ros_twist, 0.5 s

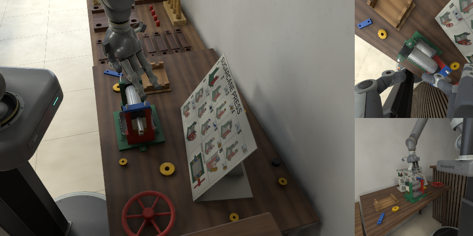R 292 315 245, -6 3 -100, 80 -60 -6, 35, tips 0 -30 158, 30 122 160, 0 28 160, -30 121 160. Base. Camera 532 -427 845, -6 68 -73, 100 9 0

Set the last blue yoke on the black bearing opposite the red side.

twist: {linear: {x: -0.088, y: 0.172, z: -0.041}, angular: {x: -0.01, y: -0.04, z: 0.99}}
gripper: {position: 0.035}
thumb: {thumb_x: 0.000, thumb_y: 0.000, thumb_z: 0.000}
index: {index_x: 0.000, index_y: 0.001, index_z: -0.001}
middle: {middle_x: 0.000, middle_y: 0.000, middle_z: 0.000}
ring: {ring_x: 0.000, ring_y: 0.004, ring_z: -0.005}
cmd_vel: {linear: {x: 0.000, y: 0.000}, angular: {z: 0.000}}
